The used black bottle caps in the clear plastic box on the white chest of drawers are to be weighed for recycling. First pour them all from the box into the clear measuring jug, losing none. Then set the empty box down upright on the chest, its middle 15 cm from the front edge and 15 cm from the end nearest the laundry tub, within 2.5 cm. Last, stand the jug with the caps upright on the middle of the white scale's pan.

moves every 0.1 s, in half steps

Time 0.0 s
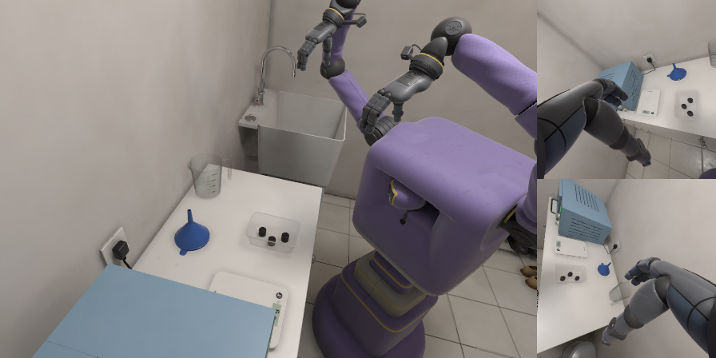C538 R540563479501600501415501447083t517489604i526592607m507592607e568579533 L570568398501600500586500552083t517511604i526408607m507408607e641554360

R504498499 L504498499
L504494499
Re499498504 L506488499e489500498
R502498500e500494510 L506478501e487494495
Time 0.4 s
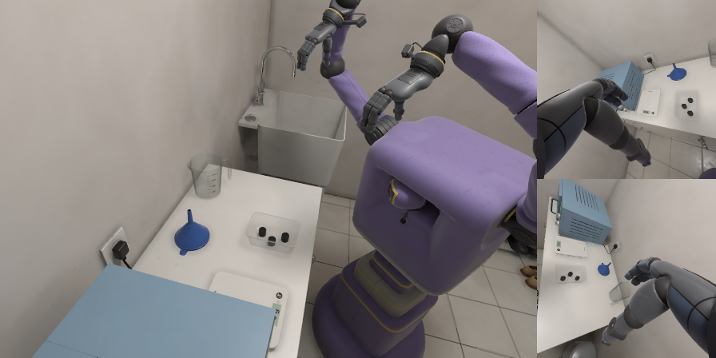C538 R540563479501600500415501447083t517489604i526592607m507592607e568579533 L570566398501600500586499551083t517511604i526408607m507408607e640554360

Re501490514 L506470501e489484498
R504500499e503490516 L506466501e492480502
Re503488516 L504464499e495476503
Re503486516 L502464498e495474503
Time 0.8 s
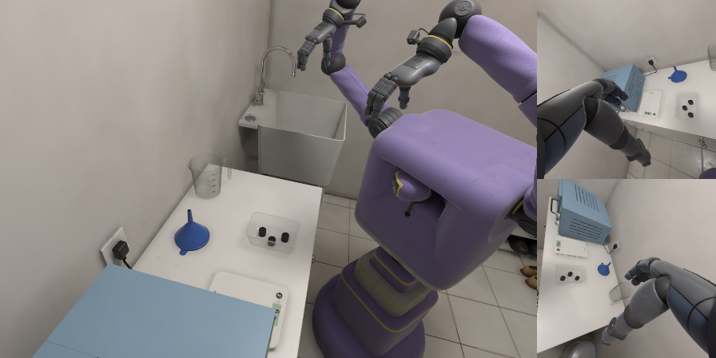C538 R540563479501600501415501447083t517489604i526592607m507592607e569576537 L571559398501600500586499552083t517511604i526408607m507408607e639549360

Re503486516 L502466498e495476503
R504496497e502488512 L502470500e495480503
Re502490508 L502478498e495486503
R504496499 L502484498e496492501
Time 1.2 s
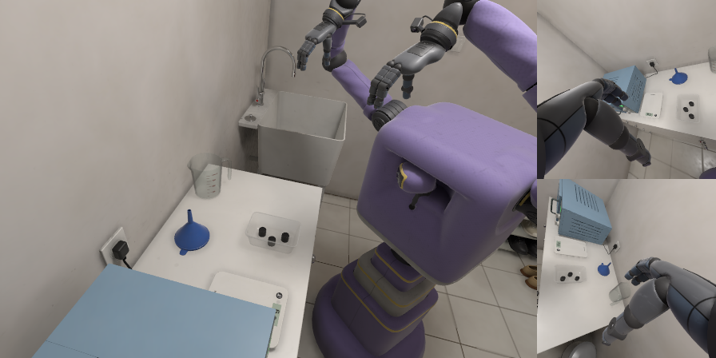C538 R540563478501600500415501447083t517489604i526592607m507592607e570574540 L570553398501600500586499551083t517511604i526408607m507408607e638544361

Le494500501
L504496499
hold
hold
hold
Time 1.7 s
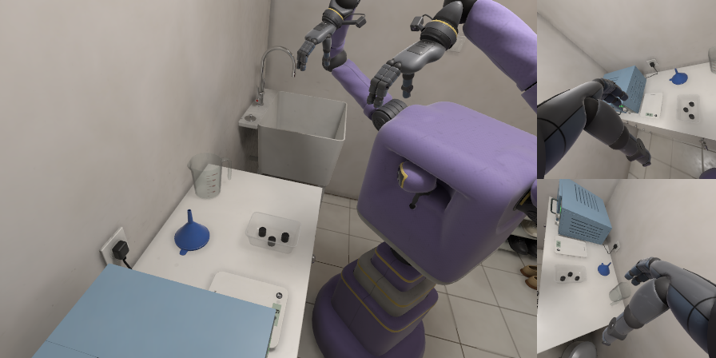C538 R540563478501600500415501447083t517489604i526592607m507592607e570574540 L570553398501600500586499551083t517511604i526408607m507408607e637544361

hold
R502498498
R499500494
R496504489500498502500
R490508484500496502500
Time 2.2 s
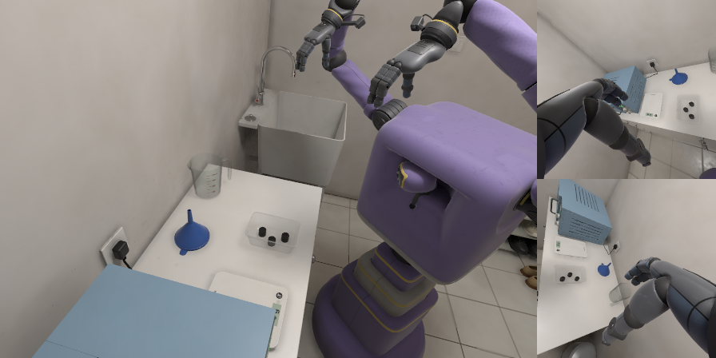C538 R539564477500600501415500447083t517489604i526592607m507592607e570574540 L570553398501600500586499551083t517511604i526408607m507408607e637544361

R486512481500494502500
R481516475500494502500
R478520472500492500500
R477526466498490502500e481512488
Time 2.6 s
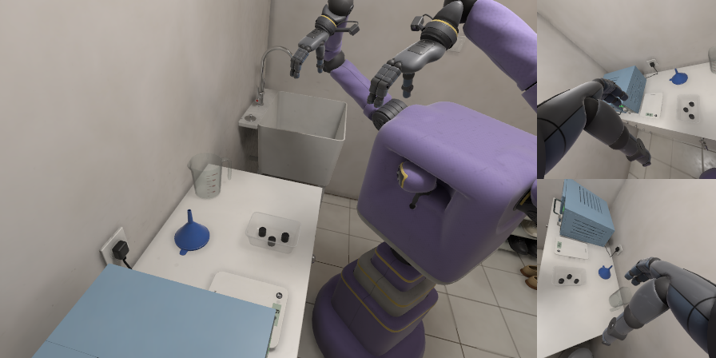C538 R534568472500600501418500442083t517489604i526592607m507592607e568574538 L570553398501600500586499551083t517511604i526408607m507408607e637544361

R474530463498490502500e479516488
R469536459498490502500e479516486
R469542458499488504500e479518486
R470546455499486504500e479520488
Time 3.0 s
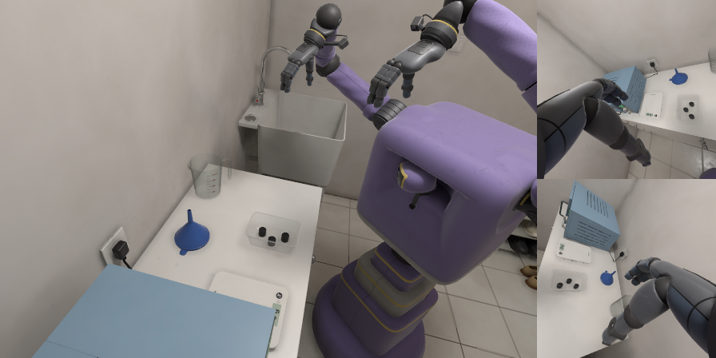C538 R527577464498600500423498436083t517489604i526592607m507592607e563578536 L570553398501600500586499551083t517511604i526408607m507408607e637544361

R470552453499486504500e479520486
R470558453497486505500e479526486
R472562453496484503500e479528486
R474566452496484503500e479530486
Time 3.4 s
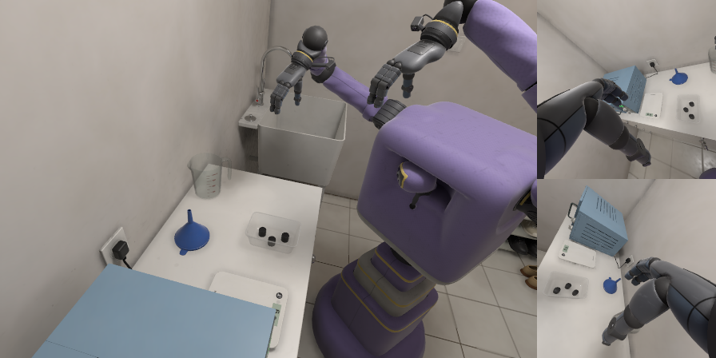C538 R519590453495600498431495428083t517489604i526592607m507592607e559584533 L570553398501600500586499551083t517511604i526408607m507408607e638544361

R478570452497484505500e481528486
R482574455497482505500e481534486
R487576456495482503500e483536489
R491578459493482504500e486536491
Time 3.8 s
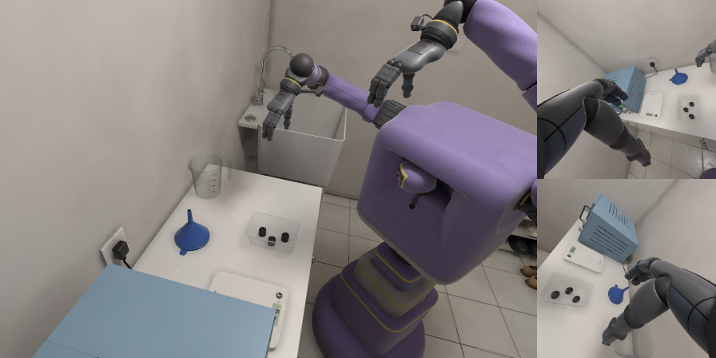C538 R515607443493600494442492419083t517489604i526592607m507592607e555591530 L570553398501600500586499551083t517511604i526408607m507408607e638544361

R496578462493484506500e486538493
R499578464495484505500e490540490
R503578465495484503500e490538490
R510576469493484504500e495536497
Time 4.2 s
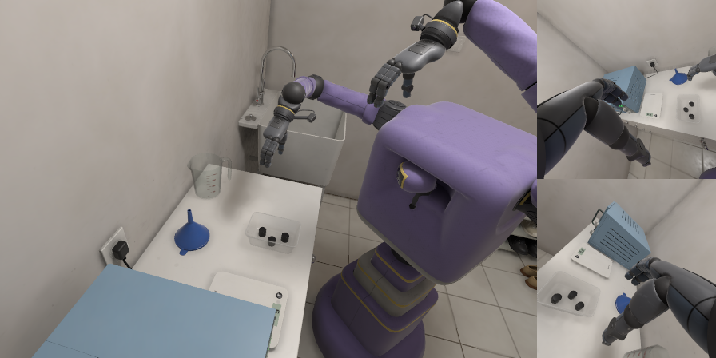C538 R514625435492599489453486413083t517489604i526592607m507592607e553599529 L570553398501600500586499551083t517511604i526408607m507408607e638544361

R515574474491484504500e498540498
R515570476490486502500e497540496
R518566478492486502500e500538498
R521562481493486504500e502536500
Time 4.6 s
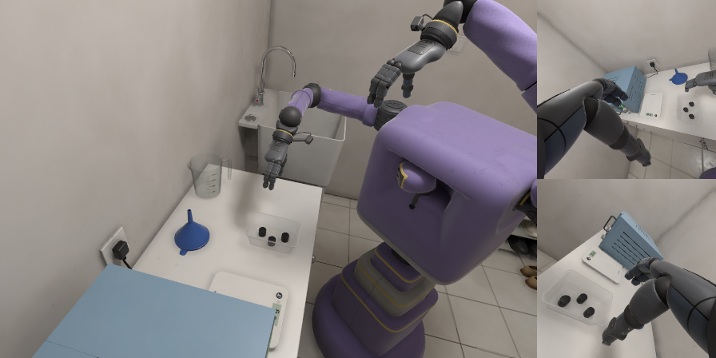C538 R516641429491598482463480409083t517489604i526592607m507592607e553607529 L570553398501600500586499551083t517511604i526408607m507408607e638544361

R523558485492488502500
R524554487492490502500
R524546489492492502500
R525540493492492502500e504528501
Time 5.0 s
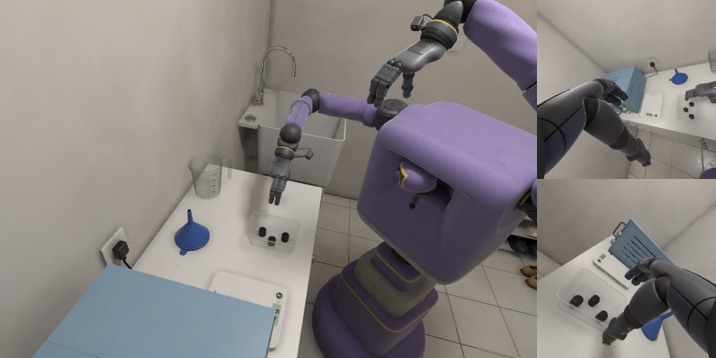C538 R521654426492596475471474408083t517489604i526592607m507592607e553613529 L570553398501600500586499551083t517511604i526408607m507408607e638544361

R523534493494492501500e504528501
R520530496494494501500e504522501
R518524496494496501500e504516501
R516520497496496501500e504516501
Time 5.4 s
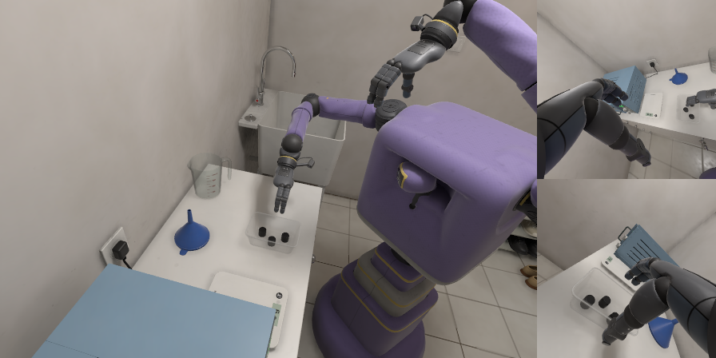C538 R525661425492595470475469408083t517489604i526592607m507592607e555618530 L570553398501600500586499551083t517511604i526408607m507408607e638544361

R514512497e502510498
R510508498498498500500
hold
R504500499
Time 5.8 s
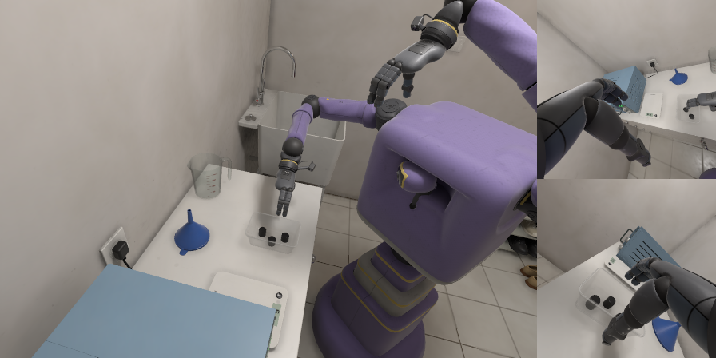C538 R527663425493595468477467408083t517489604i526592607m507592607e555619530 L570553398501600500586499551083t517511604i526408607m507408607e638544361

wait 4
R504496499
R506494499
R506494499
hold
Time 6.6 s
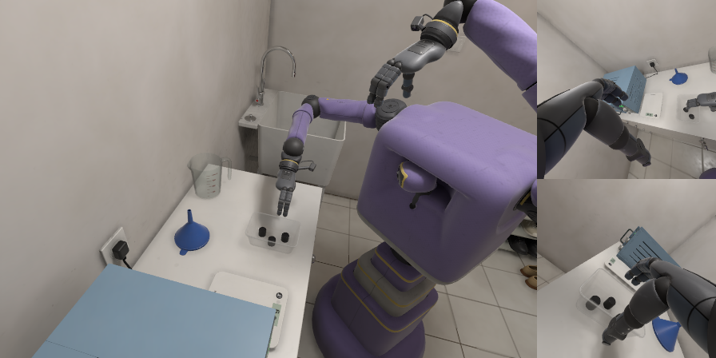C538 R527663425493595468477467408083t517489604i526592607m507592607e555619530 L570553398501600500586499551083t517511604i526408607m507408607e638544361

R504496499
hold
R504498499t500505501i500494500m500494500
R504508497t500511501i500488500m500488500
R503522495t500512501i500488500m500488500
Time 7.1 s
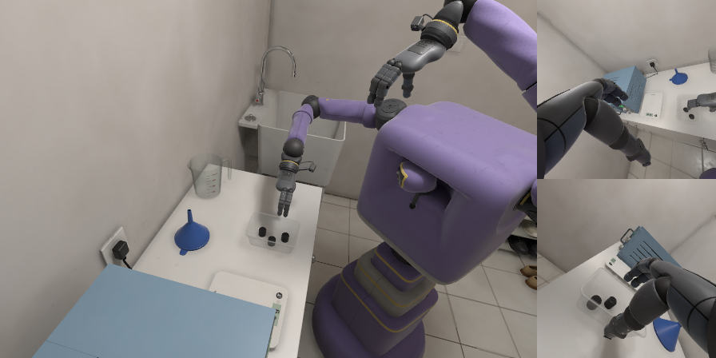C538 R527665425493595468477468408071t517497606i526584607m507584607e555619530 L570553398501600500586499551083t517511604i526408607m507408607e638544361

R501538494t500513500i500488500m500488500
R501550494500500502500t500512500i500488500m500488500
R502550491t500513500i500488500m500488500
R502542491t500513500i500488500m500488500
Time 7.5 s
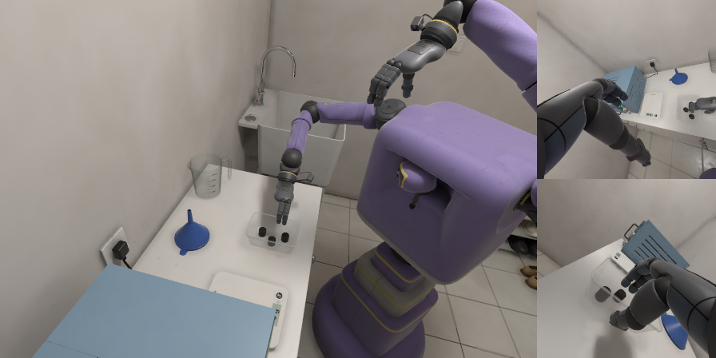C538 R527675423492595468477467408041t517512606i526569607m507569607e555624528 L570553398501600500586499551083t517511604i526408607m507408607e638544361

R503528493t500503500i500498500m500499500
R502516498t501512498i500492498m500496499
Rt500502500i500495500m500495500
R504500499t500502500
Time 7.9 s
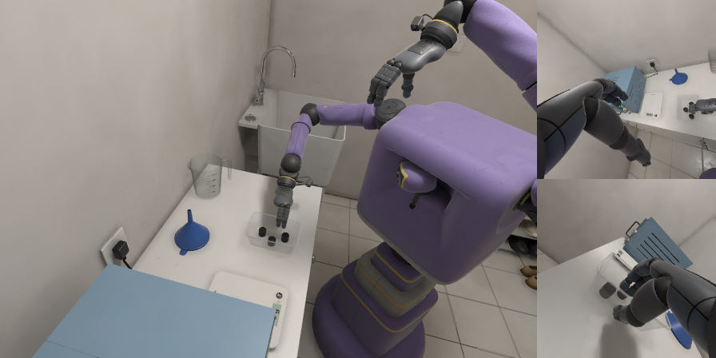C538 R527679423492595468477467408027t517520605i526562606m507562606e555626526 L570553398501600500586499551083t517511604i526408607m507408607e638544361

Rt500507499i500494499m500497500
Rt500499500i500499500m500499500
Rt500503500i500495500m500495500
hold
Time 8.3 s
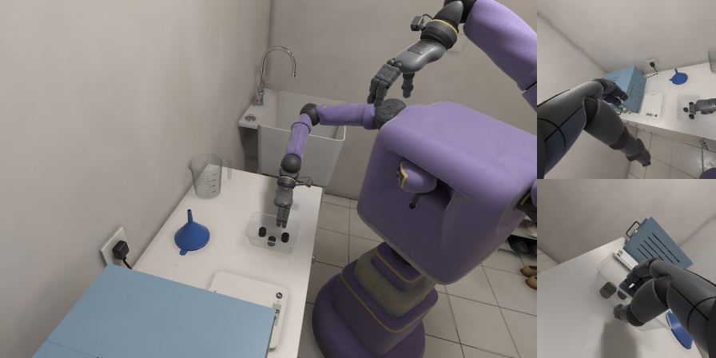C538 R527679423492595468477467408020t517522605i526558606m507558606e555626526 L570553398501600500586499551083t517511604i526408607m507408607e638544361

Ri500495500m500495500
Rt500503500i500495500m500495500
Ri500495500m500495500
Rt500503500i500495500m500495500
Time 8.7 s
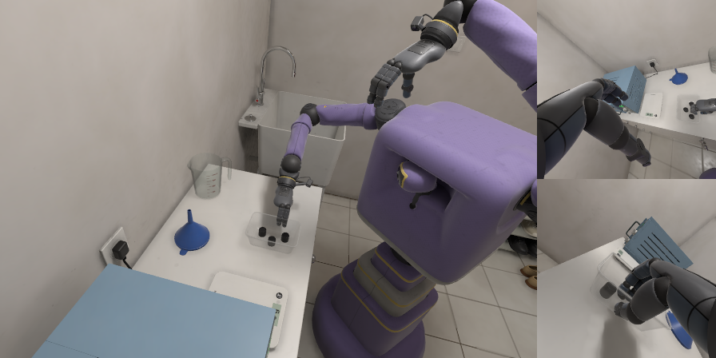C538 R527679423492595468477467408012t517525605i526552606m507552606e555626526 L570553398501600500586499551083t517511604i526408607m507408607e638544361

Rt500503500i500495500m500495500
Rt499503500i500495500m500495500
Rt499504500i500495500m500495500
Rt500504500
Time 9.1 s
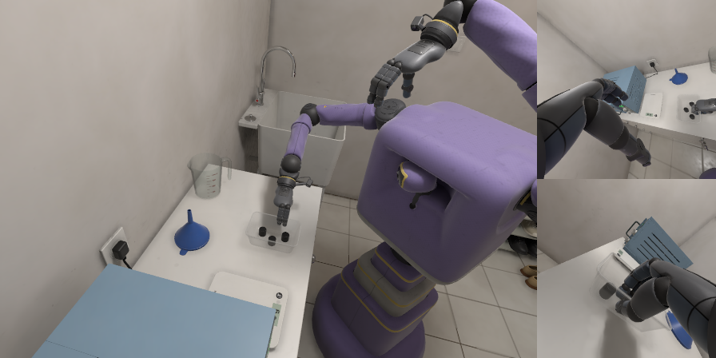C538 R527679423492595468477467408001t517529605i526546607m507546607e555626526 L570553398501600500586499551083t517511604i526408607m507408607e638544361

Rt500504500
Rt501500500
Rt501510497i500492496m500496498
Rt502521491i500485491m500491495
R502496500t503528486i500481488m500489494
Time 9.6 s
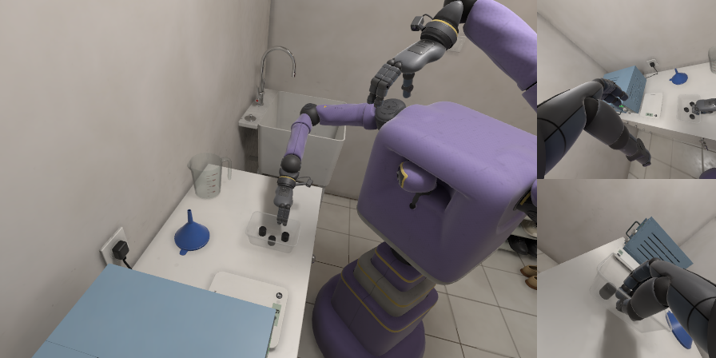C538 R527679423492595469477468408000t517531605i526544606m507544606e555626526 L570553398501600500586499551083t517511604i526408607m507408607e638544361

R502490500
R502482500i500481488
R500468500
R496456501498502500500
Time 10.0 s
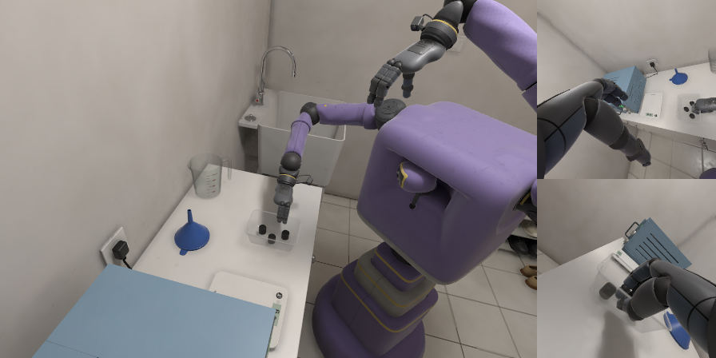C538 R526676423492595469477468408000t517532605i526544606m507544606e555625527 L570553398501600500586499551083t517511604i526408607m507408607e638544361

R484446503496508499500
R469438507495512497500
R453432510493516495500
R443430512491518496500
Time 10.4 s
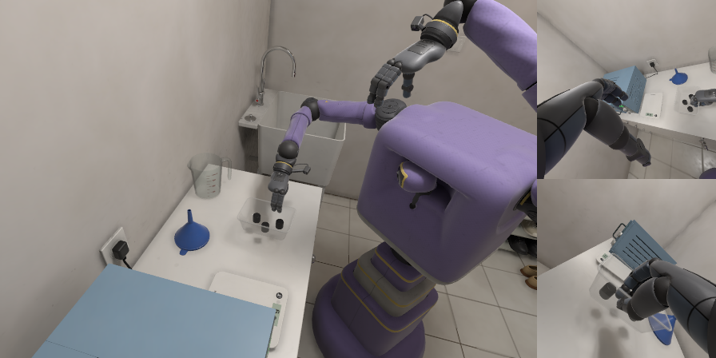C538 R521665424491594466471465411000t517532605i526544606m507544606e555621529 L570553398501600500586499551083t517511604i526408607m507408607e638544361

R437434513491522496500
R431436514489524496500
R430442515489524496500
R430448517489524494500
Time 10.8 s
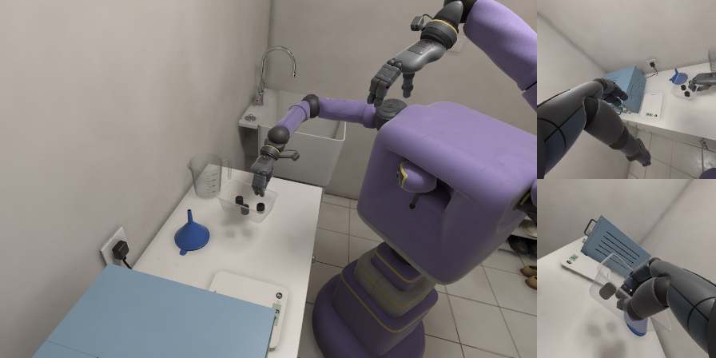C538 R504650427488591460453460422000t517532605i526544606m507544606e554618528 L570553398501600500586499551083t517511604i526408607m507408607e638544361

R428452515487524495500e489488486
R428456515489524496500
R435462513491522496500
R445468511491520496500
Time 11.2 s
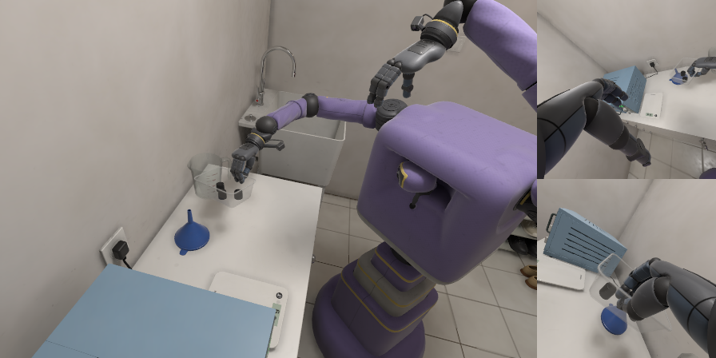C538 R487641431485588455438456435000t517532605i526544606m507544606e552616525 L570553398501600500586499551083t517511604i526408607m507408607e638544361

R461476508493514497500
R478484504496508499500
R492490502498504500500
hold
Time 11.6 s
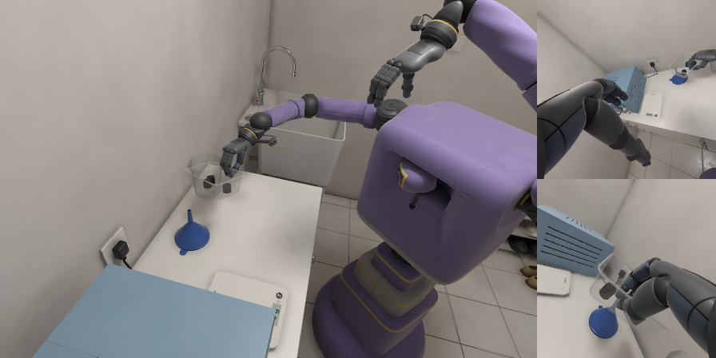C538 R481638432483587453433455441000t517532605i526544606m507544606e551616524 L570553398501600500586499551083t517511604i526408607m507408607e638544361

hold
hold
R501494504494504501500
R496492509490506500500
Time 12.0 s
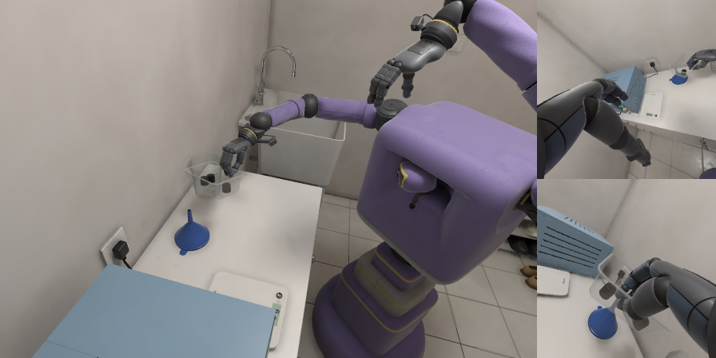C538 R480638432482586452432454443000t517532605i526544606m507544606e551616524 L570553398501600500586499551083t517511604i526408607m507408607e638544361

R491490514482508500500
R486486519473512497500
R485482524469514498500
R485482526467514499500
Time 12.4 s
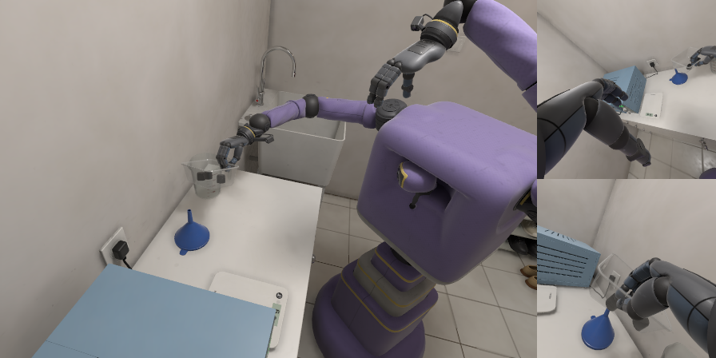C538 R477635436478576439427446458000t517532605i526544606m507544606e553617527 L570553398501600500586499551083t517511604i526408607m507408607e638544361

R487482525467516499500
R486482530467516499500
R490482529467514499500
R491482526467514501500
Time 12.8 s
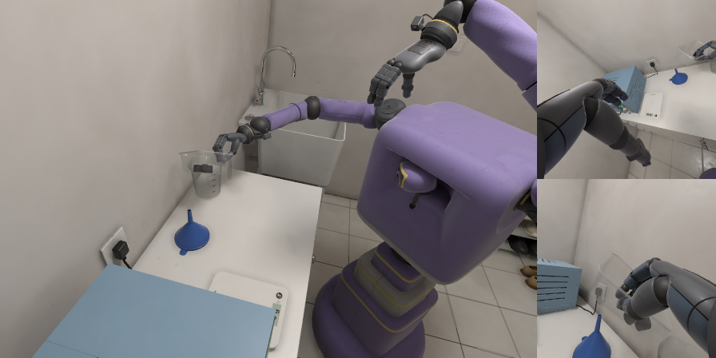C538 R473631442471559425423439481000t517532605i526544606m507544606e556622531 L570553398501600500586499551083t517511604i526408607m507408607e638544361

R494486520467514501500
R494490520468514503500
R494492520466516503500
R494492522466516505500
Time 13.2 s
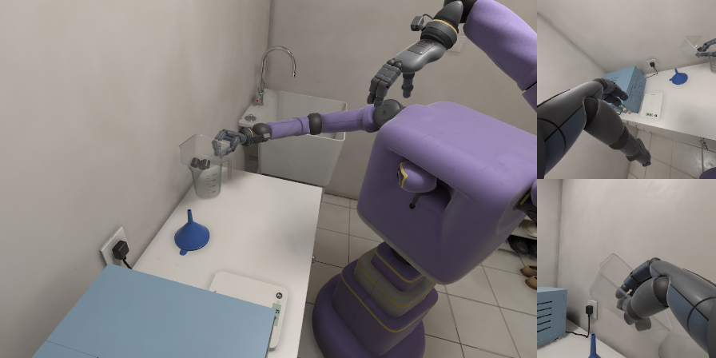C538 R471629446462539416423436505000t517532605i526544606m507544606e562640527 L570553398501600500586499551083t517511604i526408607m507408607e638544361

R496494521466516505500
R498492521467516507500
R500496518467514509500
R499498516467514509500
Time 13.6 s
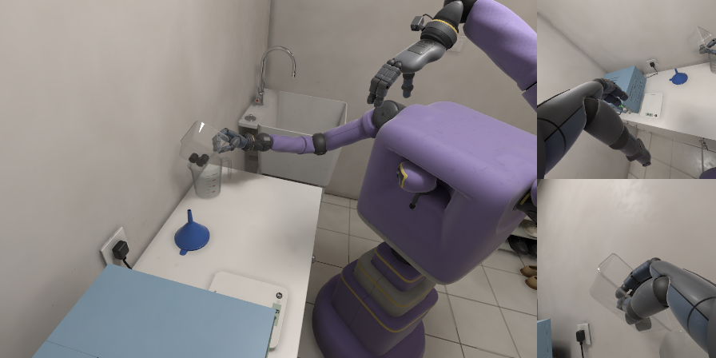C538 R469628451451515414428437530000t517532605i526544606m507544606e568657516 L570553398501600500586499551083t517511604i526408607m507408607e638544361

R501500514469516509500
R502502512469516510500
R502502512468514511500
R502502512470514512500
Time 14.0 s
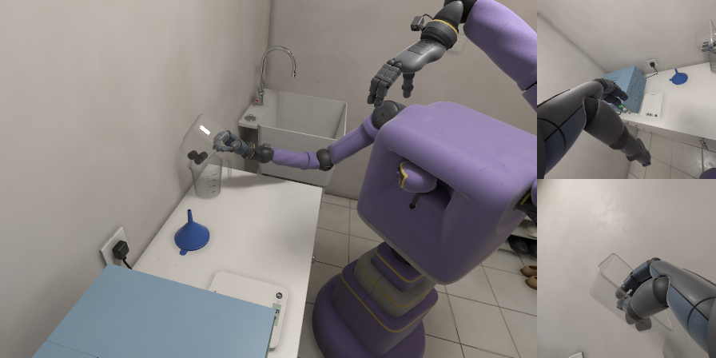C538 R468629454442494419436441550000t517532605i526544606m507544606e574666502 L570553398501600500586499551083t517511604i526408607m507408607e638544361

R506504509472514512500
R506504509474514512500
R506502507476512511500
R505500505478510511500
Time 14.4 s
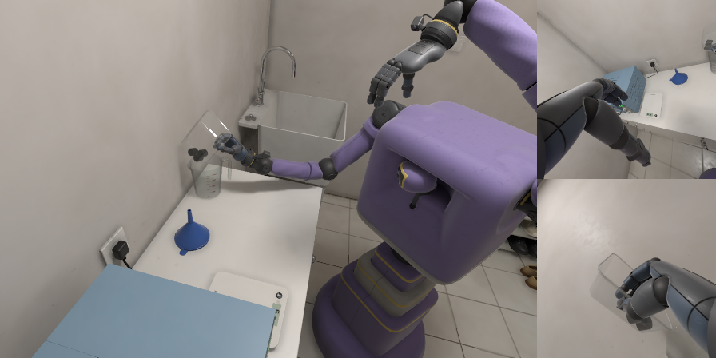C538 R469630457435471430448449569000t517532605i526544606m507544606e576670492 L570553398501600500586499551083t517511604i526408607m507408607e638544361

R505502505480510510500e498502460
R505504505480510512500
R505502505482510512500
R507502505484510510500
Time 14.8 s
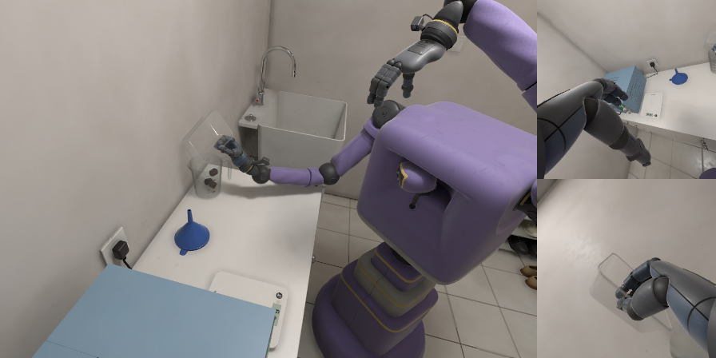C538 R469631459433455440458457580000t517532605i526544606m507544606e576670484 L570553398501600500586499551083t517511604i526408607m507408607e638544361

R507502503486508509500
R504500501491504506500
R504498499496502503500
hold
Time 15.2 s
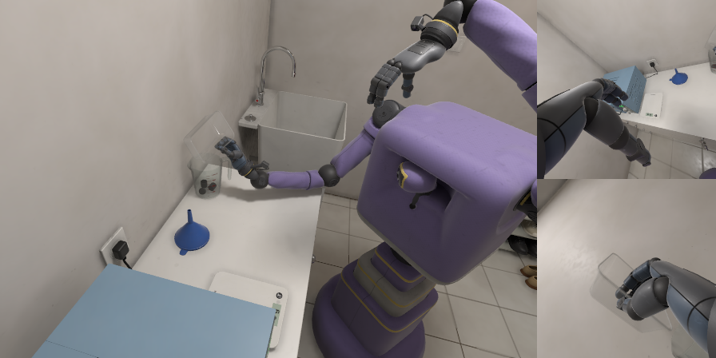C538 R470632460433448447463461584000t517532605i526544606m507544606e575669481 L570553398501600500586499551083t517511604i526408607m507408607e638544361

hold
hold
hold
hold
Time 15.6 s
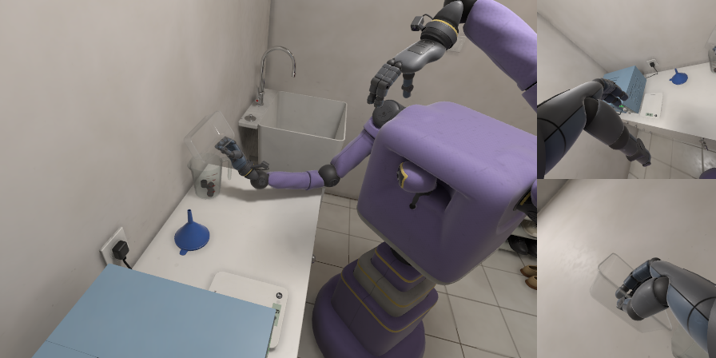C538 R470632459433448447463461584000t517532605i526544606m507544606e575669481 L570553398501600500586499551083t517511604i526408607m507408607e638544361

hold
hold
hold
R501494496504498497500
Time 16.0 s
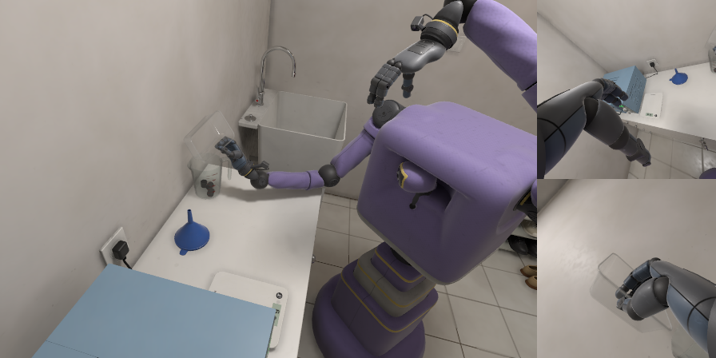C538 R470632459433448447463461584000t517532605i526544606m507544606e575669481 L570553398501600500586499551083t517511604i526408607m507408607e638544361

R498490492509494494500
R497488486518492490500
R496486478524490489500
R495484475528488486500
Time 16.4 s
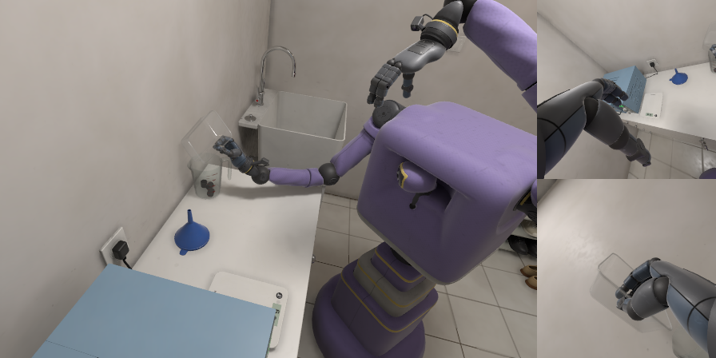C538 R468630456433460437456454577000t517532605i526544606m507544606e575669484 L570553398501600500586499551083t517511604i526408607m507408607e638544361

R495482475529486484500
R497482476532486485500
R504486481532486487500
R521496494531486491500
